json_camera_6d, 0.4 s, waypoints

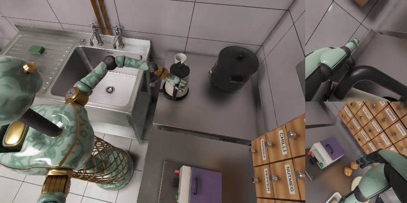R -103 315 386, 2 48 88, 100 -4 0, 81, tips 13 -10 103, 18 89 104, 3 90 105. L 144 -81 932, 36 45 82, -90 -7 43, 0, tips 54 -80 67, 19 -68 88, 4 -70 93. Camera 959, -2 -48 -88
{"right": {"position": [-0.103, 0.315, 0.386], "rotation": [-0.031, -0.876, 0.481, 0.999, -0.037, -0.002], "gripper": 0.081, "thumb": [0.013, -0.010, 0.103], "index": [0.018, 0.089, 0.104], "middle": [0.003, 0.090, 0.105]}, "left": {"position": [0.144, -0.081, 0.932], "rotation": [-0.254, 0.890, -0.379, -0.899, -0.073, 0.431], "gripper": 0.000, "thumb": [0.054, -0.080, 0.067], "index": [0.019, -0.068, 0.088], "middle": [0.004, -0.070, 0.093]}}

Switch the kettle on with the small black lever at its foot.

{"right": {"position": [-0.105, 0.315, 0.385], "rotation": [-0.031, -0.876, 0.481, 0.999, -0.037, -0.003], "gripper": 0.081, "thumb": [0.013, -0.010, 0.103], "index": [0.018, 0.089, 0.104], "middle": [0.003, 0.090, 0.105]}, "left": {"position": [0.088, -0.111, 0.907], "rotation": [-0.236, 0.901, -0.364, -0.921, -0.088, 0.379], "gripper": 0.000, "thumb": [0.054, -0.081, 0.067], "index": [0.019, -0.068, 0.088], "middle": [0.004, -0.071, 0.093]}}
